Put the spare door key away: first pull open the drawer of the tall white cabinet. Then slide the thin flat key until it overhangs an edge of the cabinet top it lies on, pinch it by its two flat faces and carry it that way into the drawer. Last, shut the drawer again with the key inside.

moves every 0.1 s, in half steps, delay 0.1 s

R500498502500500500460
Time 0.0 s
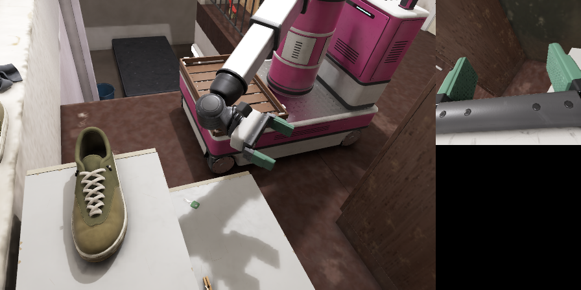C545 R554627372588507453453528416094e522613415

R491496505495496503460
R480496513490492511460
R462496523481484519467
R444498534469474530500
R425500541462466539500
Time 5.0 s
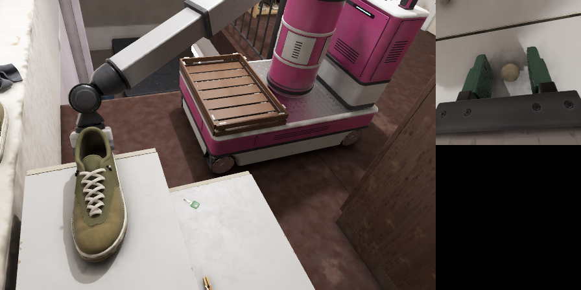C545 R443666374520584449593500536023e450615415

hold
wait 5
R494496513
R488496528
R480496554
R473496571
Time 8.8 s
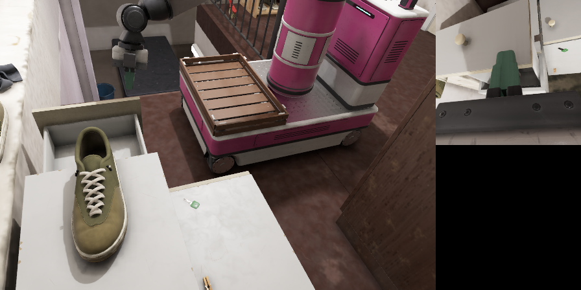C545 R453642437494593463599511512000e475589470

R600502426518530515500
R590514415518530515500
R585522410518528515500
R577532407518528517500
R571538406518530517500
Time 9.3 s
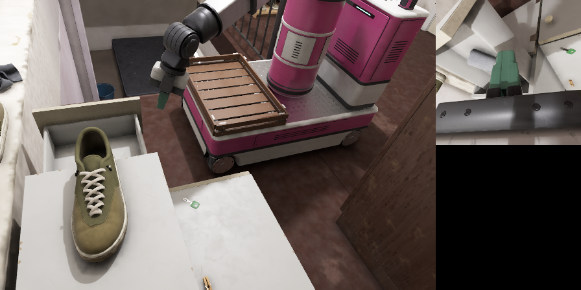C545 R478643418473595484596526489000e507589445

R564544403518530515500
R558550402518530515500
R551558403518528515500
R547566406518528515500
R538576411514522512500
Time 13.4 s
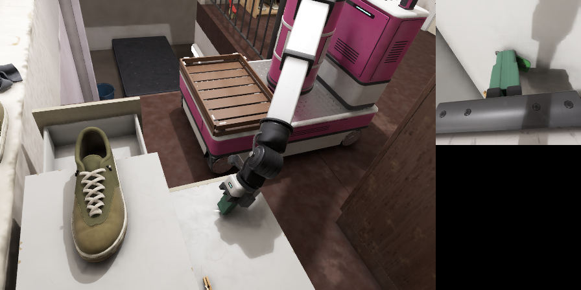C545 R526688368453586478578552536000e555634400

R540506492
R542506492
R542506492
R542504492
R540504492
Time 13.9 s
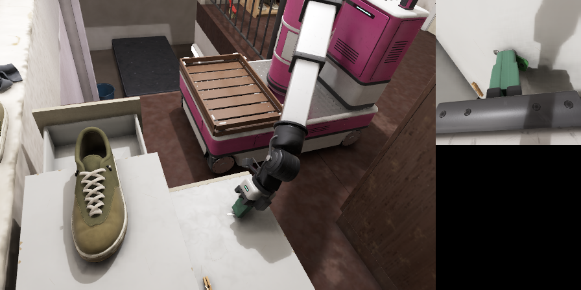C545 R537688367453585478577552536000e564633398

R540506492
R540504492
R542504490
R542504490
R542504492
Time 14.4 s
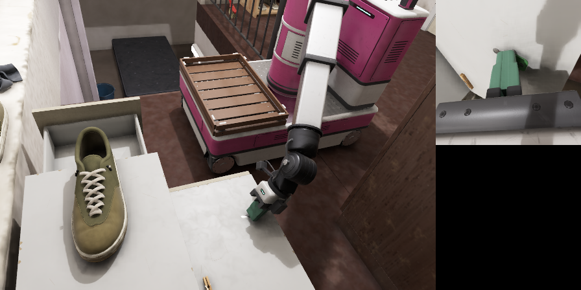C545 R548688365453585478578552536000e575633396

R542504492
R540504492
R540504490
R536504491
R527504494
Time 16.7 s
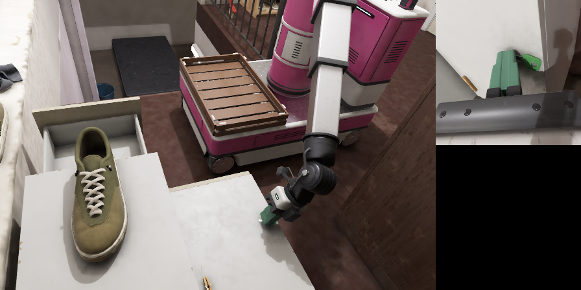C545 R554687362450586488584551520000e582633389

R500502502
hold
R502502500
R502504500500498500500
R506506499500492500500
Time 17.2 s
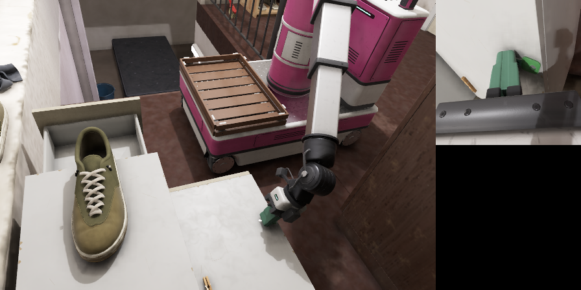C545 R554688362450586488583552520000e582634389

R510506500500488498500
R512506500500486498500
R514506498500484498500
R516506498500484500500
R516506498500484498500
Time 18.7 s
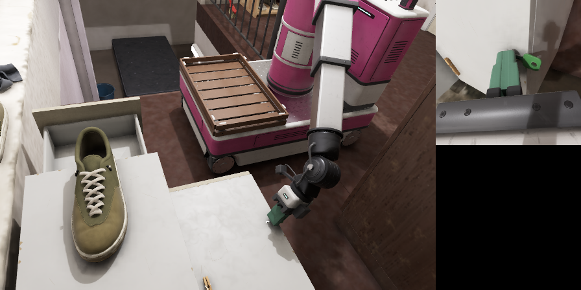C545 R560686362452584477576554537000e586632395

R540476516479506545540
R544480517478508551540
R532494513478508553540
R516506504478506549526
R502516500482504540500
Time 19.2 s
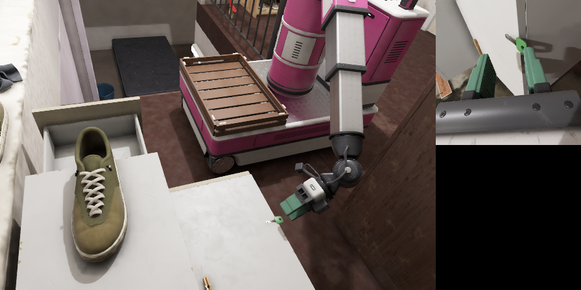C545 R569682366420551468547586520053e609645402

R496514497488504526500
R496508499494502513500
hold
hold
R498498502500500500500
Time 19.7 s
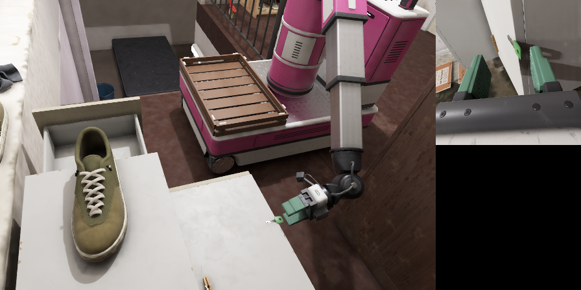C545 R569685365413534466532594512054e611652402

hold
R498498500
R490500497
R481504495
R475506494
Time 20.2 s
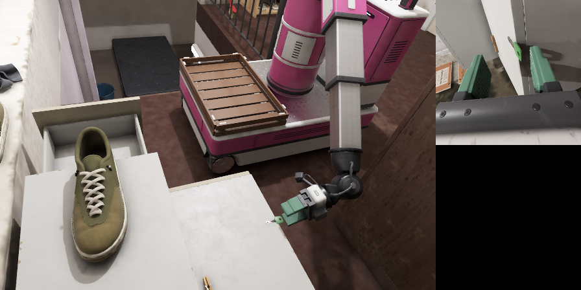C545 R567685365412534466532594512054e610653401

R475506494
R484504498
hold
hold
R500496500500500500460
R500496500500500500460
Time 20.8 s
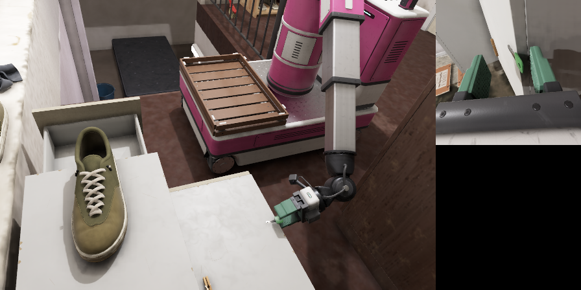C545 R564687364413534466532594512054e607654401

R500498500500500500460
R500498502500500500460
R500498502500500500479
hold
hold
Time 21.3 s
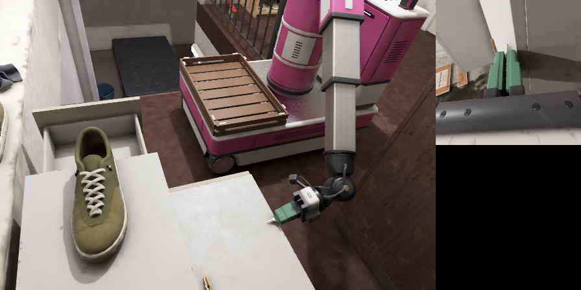C545 R564687364412534466532594513002e607654401

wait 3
R498482500
R492464499
R474452500
R458450500
R454458499
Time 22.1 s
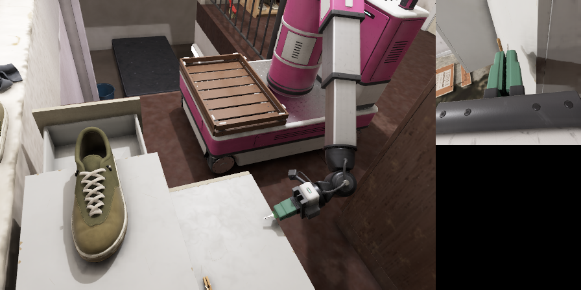C545 R559679364413535466532594513002e603647401

R464470500
R480484501
R492492501
R498496500
hold
R498496500
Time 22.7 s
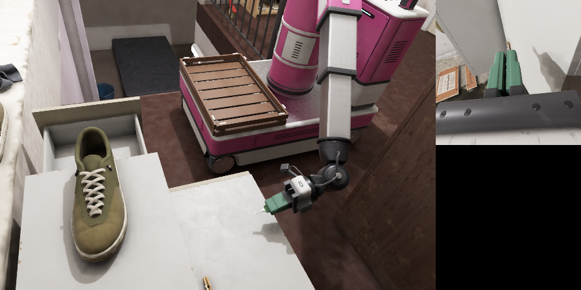C545 R554675364413534466532594513002e598644401

R491486503503500492500
R483474507507500483500
R466458513511500467500
R448448520517498458500
R427440529520492450500
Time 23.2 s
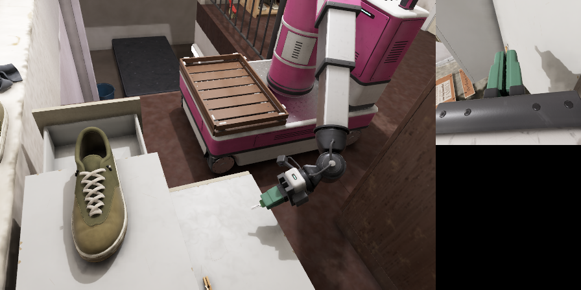C545 R549669365419550469546587518002e593635402

R414440535522484451500
R405444540521474455500
R403450542520466463500
R400456543519458470500
R396462545518452476500
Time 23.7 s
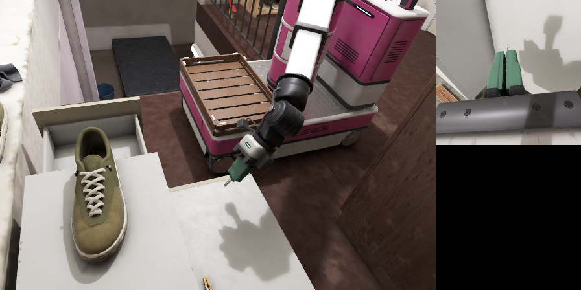C545 R524655375455583468568556548002e554604413

R396466545515446484500
R398468545512442490500
R400472543509440495500
R403476542506440499500
R405478540502438500500
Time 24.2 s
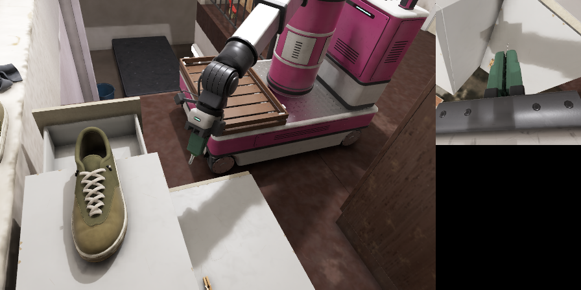C545 R500648385479590461543544578002e526596423

R405480540500438502500
R401482539500438502500
R399488537502440502500
R398494531502442500500
R400502521500444500500
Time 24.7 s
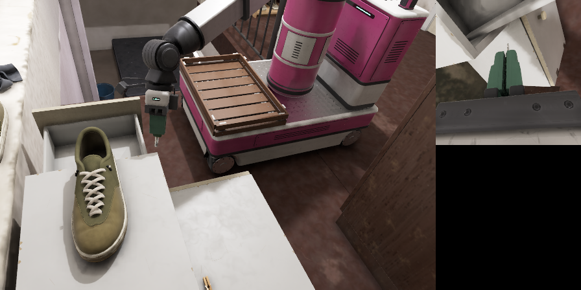C545 R475644395502590456497544590002e493592434

R415516499500452500500
R437532478500464502500
R462560460502480502500
R481580453
R494584461500498500500
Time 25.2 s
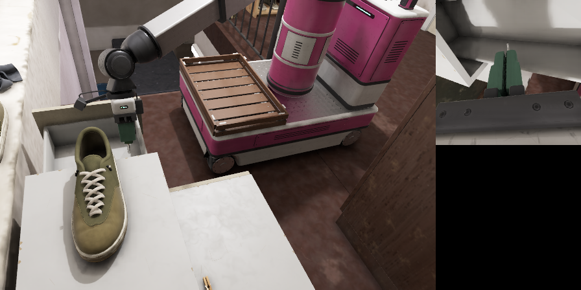C545 R458653391515590459468544584002e468599429

R500572476
R502552490
R501534496500500500512
hold
R497504504500500500526
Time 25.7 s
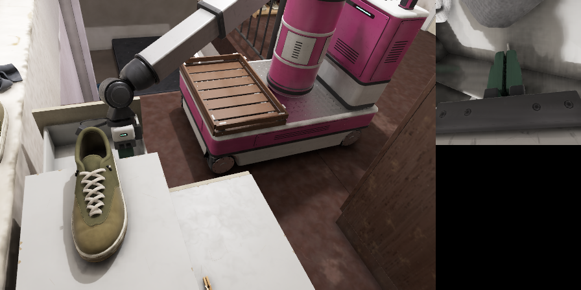C545 R458669386515590459468544584014e467615423

R497500510
R496496514
R496496512
hold
hold
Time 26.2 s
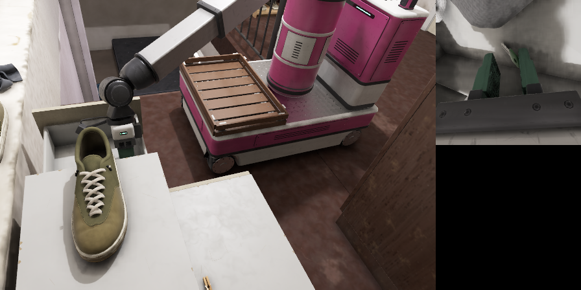C545 R457669388515590459468544584028e466615424

hold
hold
R500496500
R500488502
R497470508
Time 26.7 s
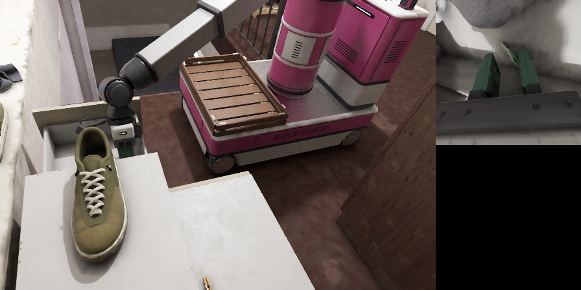C545 R457668388515590459468544584028e466615424

R491446517500500498500
R485420530500504498500
R475406545502518490500
R465404557504540476500
R453414568507556467472
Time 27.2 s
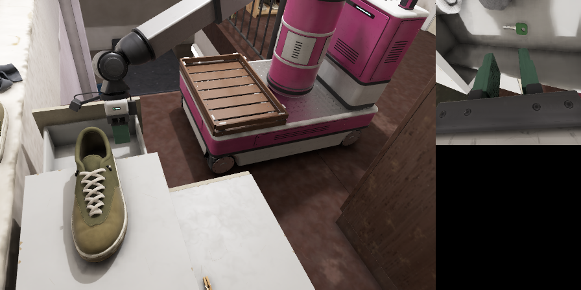C545 R453651395516589458477545587028e464601430

R448430577508562463500
R438448586508564463500
R434464589508564463500
R431488591508564463500
R432514589506564462500
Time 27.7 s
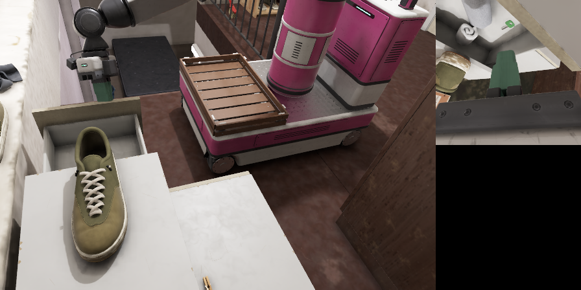C545 R438637416521586454541535584000e449588450

R434540585508562463500
R437558579508562463500
R445572566507560465500
R454578552507558467500
R470576526506544475500
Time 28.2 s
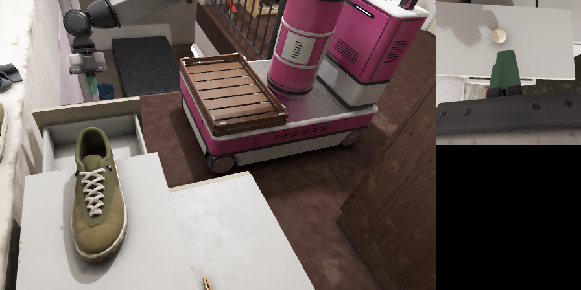C545 R423650436521582447587509549000e434599471

R486568496504522486500
R500554474
R508534463500500500500
R511518469
R506506485
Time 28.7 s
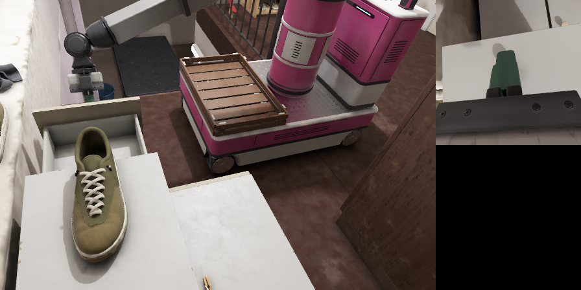C545 R421665432521582446593500536000e430614471

R501500496
hold
hold
R503498490
R507498479
R511498465
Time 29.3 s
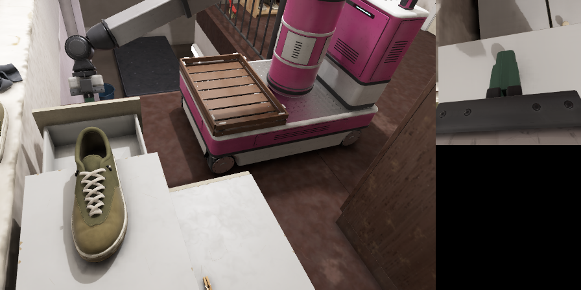C545 R422665430521582446593500536000e431615468

R515498456
R522498437500500502500
R528498421
R532498408500500500500
R535498402
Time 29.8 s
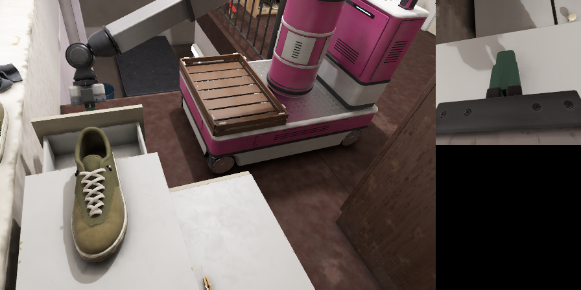C545 R426665418520582446593501536000e436615456

R538498401
R538498401
R535498404
R532498410
R528498425
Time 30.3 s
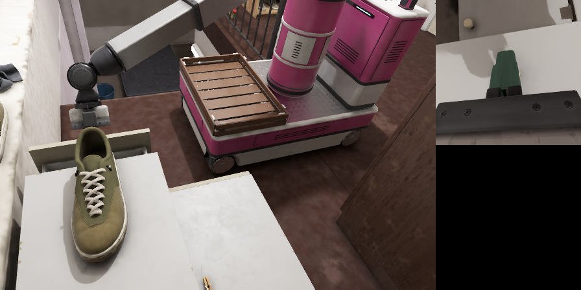C545 R437665391520582447593500536000e445616429

R521498441
R514498460
R510498475
R506498485
R504498486
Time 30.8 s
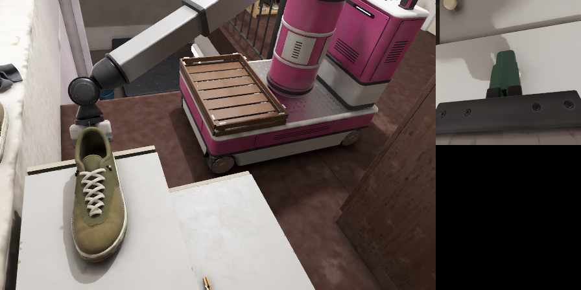C545 R441665379520582447593500536000e448616421

R504498488
R504498488
R503498490
hold
R503498492
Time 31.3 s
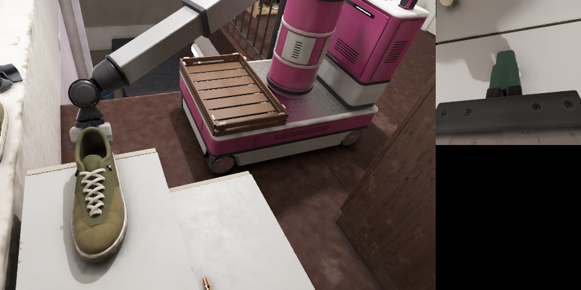C545 R441665378520582447593500536000e449616419

hold
R503498494
R497494510
R489490533500500500540
R486474567502500500540
R486458591504500501540
R490446602506500503540
R497444599508500503540
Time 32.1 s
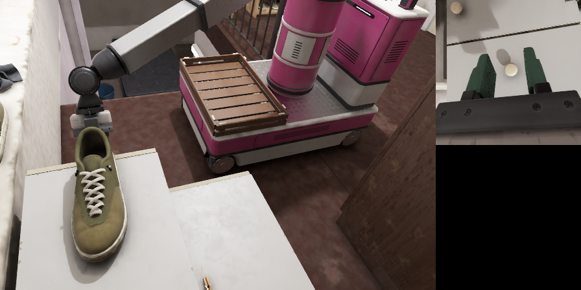C545 R439661389520583448593500536040e447611429

R500452579508500503526
R500466553
R498482526
hold
hold
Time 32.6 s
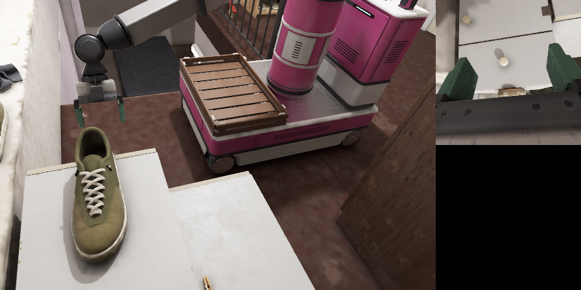C545 R439651406518586452593501536094e448600444

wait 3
R500498502
hold
hold
R500498500
hold
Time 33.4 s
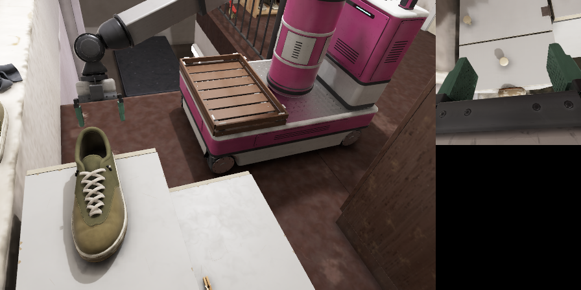C545 R438651406518586452593500536094e448600444

hold
R500498500
hold
hold
hold
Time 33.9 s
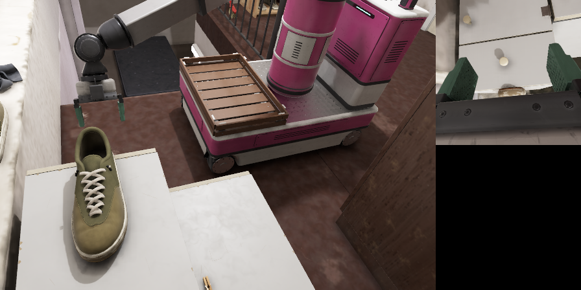C545 R439651406518586452593500536094e448600444

done
